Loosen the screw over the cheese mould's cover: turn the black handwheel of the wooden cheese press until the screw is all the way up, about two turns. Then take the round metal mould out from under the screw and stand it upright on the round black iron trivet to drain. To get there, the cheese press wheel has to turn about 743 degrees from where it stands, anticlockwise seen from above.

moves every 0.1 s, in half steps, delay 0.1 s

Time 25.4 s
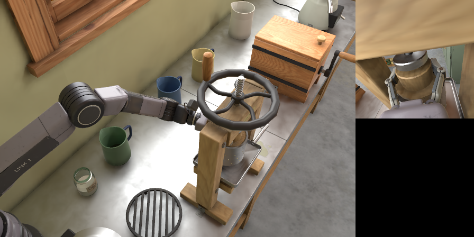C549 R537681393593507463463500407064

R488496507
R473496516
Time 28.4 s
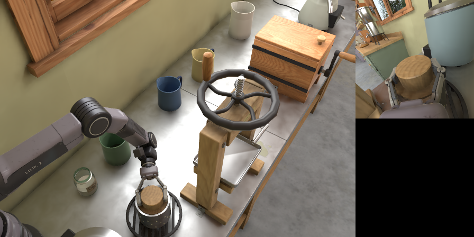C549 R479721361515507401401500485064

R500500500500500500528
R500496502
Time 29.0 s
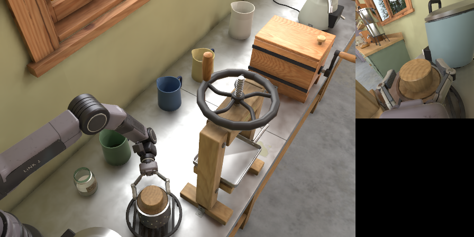C549 R479716364515506401401500485088

R491436549
R491438553
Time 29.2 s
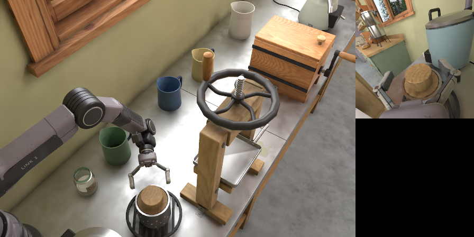C549 R478709368515507401401500485092

R493450545
R494466532500500500500
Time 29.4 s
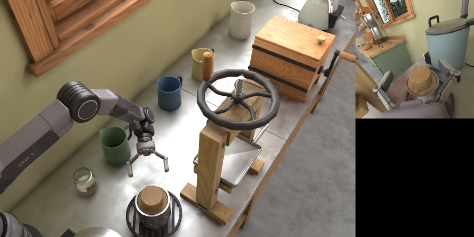C549 R477702374515507401401500485092

R497484518
hold
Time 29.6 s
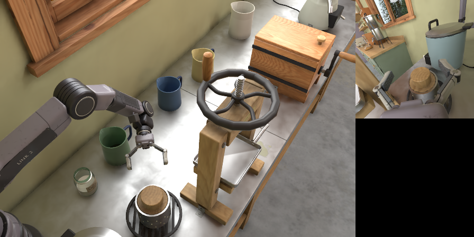C549 R476699377515507401401500485092

R500500500
hold
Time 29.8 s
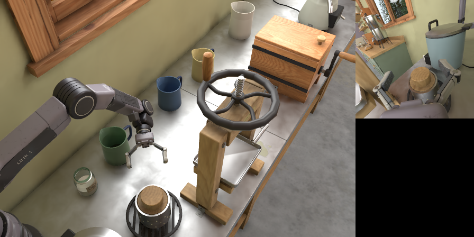C549 R476699377515507401401500485092

hold
hold
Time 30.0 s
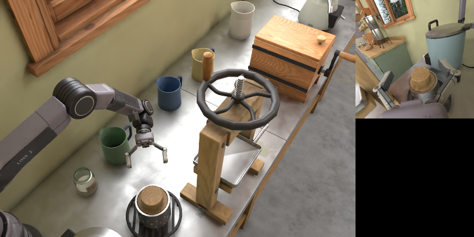C549 R476699377515507401401500485092

hold
hold
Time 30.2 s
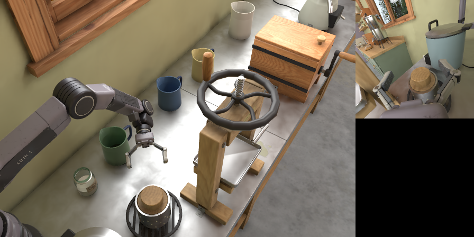C549 R476699377515507401401500485092

hold
hold
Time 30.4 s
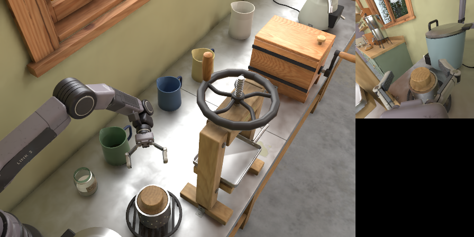C549 R476699377515507401401500485092

hold
hold
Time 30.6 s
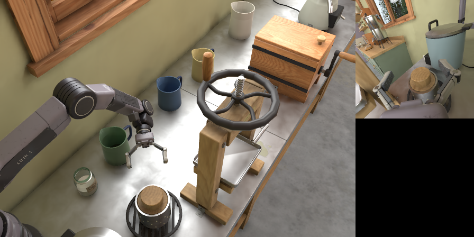C549 R476699377515507401401500485092

hold
hold
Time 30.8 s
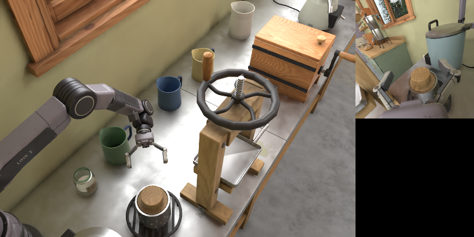C549 R476699377515507401401500485092

hold
hold
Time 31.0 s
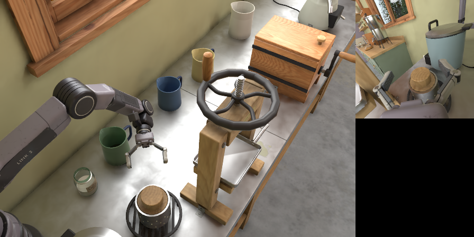C549 R476699377515507401401500485092

done
